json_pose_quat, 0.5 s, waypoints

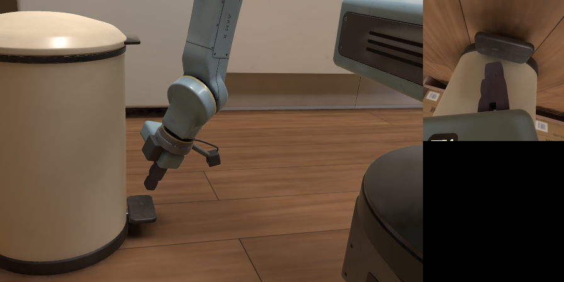R 446 397 93, 20 37 -91, -91 -28 -31, 0. Camera -293 473 462, 91 -23 -36, -22 -97 6
{"arm": {"position": [0.446, 0.397, 0.093], "rotation": [0.215, -0.798, 0.562, 0.027], "gripper": 0.000}}

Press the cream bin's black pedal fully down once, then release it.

{"arm": {"position": [0.446, 0.412, 0.049]}}
